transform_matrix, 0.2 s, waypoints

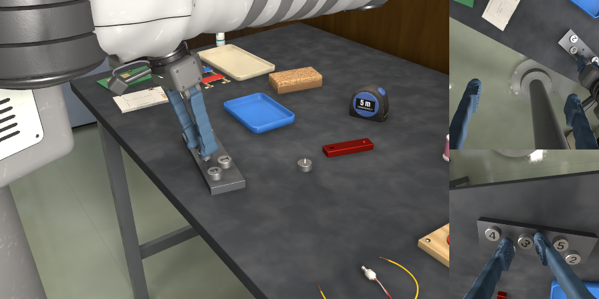R 404 -21 854, 15 -19 -97, 27 95 -14, 31. L 371 189 1094, 0 0 -100, 0 -100 0, 124. Camera -122 -567 1288, 63 59 -51, 66 -75 -6
right matrix: -0.952 0.267 0.150 0.404 0.237 0.953 -0.188 -0.021 -0.194 -0.143 -0.971 0.854; gripper: 0.031
left matrix: 1.000 0.001 0.000 0.371 0.001 -1.000 0.001 0.189 0.000 -0.001 -1.000 1.094; gripper: 0.124

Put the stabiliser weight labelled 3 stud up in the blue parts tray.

right matrix: -0.684 0.696 0.220 0.403 0.636 0.716 -0.289 -0.019 -0.358 -0.058 -0.932 0.853
left matrix: 1.000 0.001 0.000 0.371 0.001 -1.000 0.000 0.189 0.000 0.000 -1.000 1.094
